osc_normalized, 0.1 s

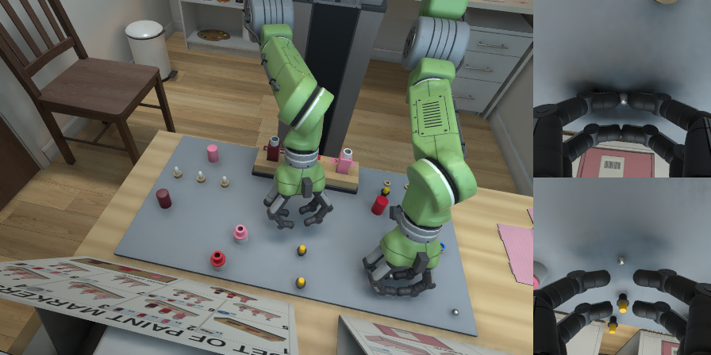R 554 -1 787, 23 9 -97, -40 92 -1, 21, tips 19 -18 130, 18 19 130, -18 18 130, -18 -18 130. L 635 203 751, 25 5 -97, -18 98 0, 8, tips 19 13 129, 18 -11 130, -18 -8 128, -18 7 128. Base. Camera 913 -11 1326, -65 -11 -76, -21 98 4

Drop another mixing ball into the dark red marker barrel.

[0.004, 0.004, -0.005, 0.000, 0.000, 0.000, 0.67, 0.000, 0.000, 0.000, 0.000, 0.000, 0.000, 0.000, 0.000, 0.000, 0.000, 0.000, 0.000, 0.000, 0.000, 0.000, 0.000, 0.000, 0.000, 1.00, 0.000, 0.000, 0.000, 0.000, 0.000, 0.000, 0.000, 0.000, 0.000, 0.000, 0.000, 0.000, 0.000, 0.000, 0.000]
